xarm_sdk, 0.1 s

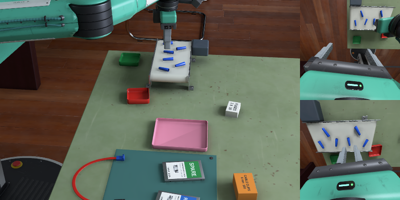R 556 239 128, 0 1 -100, 31 -95 -1, 24. L 462 383 303, 0 0 -100, 0 -100 0, 110. Camera 880 -1108 812, -23 81 -55, 96 27 -1
right.set_servo_cartesian([556.5, 239.0, 128.4, -179.6, 0.0, 17.8])
right.set_gripper_position(185)
left.set_servo_cartesian([462.0, 383.4, 303.0, 179.8, 0.1, 0.1])
left.set_gripper_position(850)

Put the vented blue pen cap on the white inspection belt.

right.set_servo_cartesian([546.8, 229.2, 167.3, -179.6, 0.1, 17.7])
left.set_servo_cartesian([461.9, 383.3, 303.1, 179.9, 0.0, 0.1])
